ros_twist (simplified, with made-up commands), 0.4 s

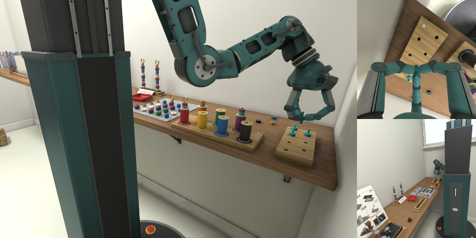R 399 301 86, 7 1 -100, -100 7 -7, 12, tips 0 -14 135, 13 7 136, -12 7 136. Base. Camera 373 -322 278, -49 80 -36, 85 53 3

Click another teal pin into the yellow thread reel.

twist: {linear: {x: -0.219, y: -0.047, z: 0.052}, angular: {x: 0.00, y: 0.00, z: 0.34}}
gripper: {position: 0.000}
thumb: {thumb_x: 0.000, thumb_y: 0.004, thumb_z: 0.000}
index: {index_x: -0.005, index_y: -0.004, index_z: -0.005}
middle: {middle_x: 0.006, middle_y: -0.002, middle_z: -0.005}
cmd_vel: {linear: {x: 0.000, y: 0.000}, angular: {z: 0.000}}
